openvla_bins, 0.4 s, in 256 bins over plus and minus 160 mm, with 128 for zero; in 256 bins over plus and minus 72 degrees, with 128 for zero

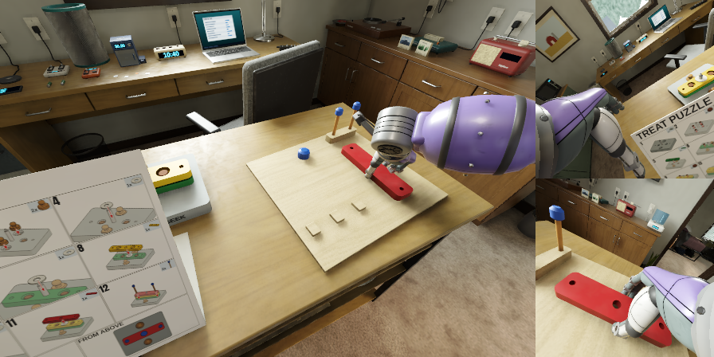R 301 -22 605, -8 55 83, 90 -31 30, 50, tips 15 14 124, 24 79 125, 6 80 125, -10 41 64. L -512 33 96, 0 70 71, 46 63 -62, 96, tips 15 12 123, 21 -106 124, 4 -106 125, -13 -107 122. Base. Head -27 45. Camera 439, 0 -70 -71

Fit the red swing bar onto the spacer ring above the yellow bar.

127 126 126 128 128 128 90 128 131 127 128 125 127 128 125 127 128 128 125 128 128 128 128 128 128 255 128 128 128 128 128 128 128 128 128 128 128 128 128 128 128 128 128
